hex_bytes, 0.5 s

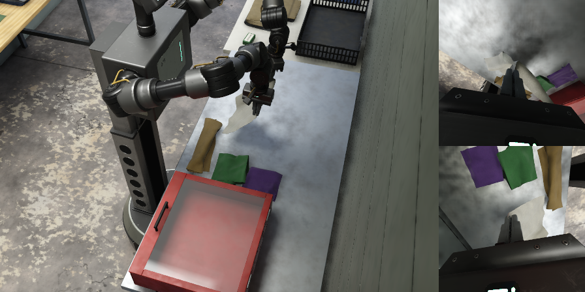R 111 1278 1229, -4 100 2, -94 -4 33, 2. L 179 1277 1428, -11 99 -1, 22 2 -98, 2. Base. Camera 1545, -2 77 64, 100 3 0

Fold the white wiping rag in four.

81F311DF790880C7F7FEBC90A9BDB777C8D3811FF38048007FE
